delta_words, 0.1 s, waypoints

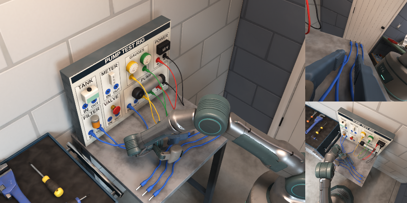R 135 1119 893, 84 31 44, 49 -12 -86, 31. Base. Camera 2057, 0 71 70, 100 0 0

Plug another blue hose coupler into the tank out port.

R right 15 down 5 away 20 ccw 2 open 8 B500500500
